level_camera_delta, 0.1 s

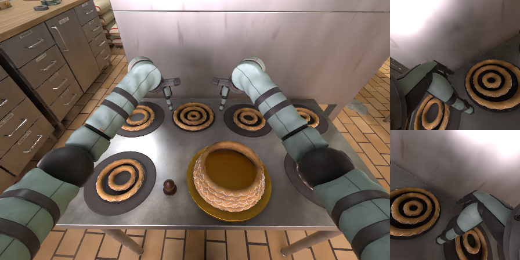R 102 400 537, -25 97 4, 13 -1 99, 61, tips 12 -11 103, 13 89 104, 5 37 62. L -92 401 537, 26 97 4, 12 1 -99, 60, tips 13 10 103, 13 -88 104, 5 -37 62. Base. Head 0 33. Camera 516, 0 73 69, 100 0 0

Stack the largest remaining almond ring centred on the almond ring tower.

R501499499500500500501t500500500i500500500m500500500 L501499499500500500501t500500500i500499500m500500499 B521508500
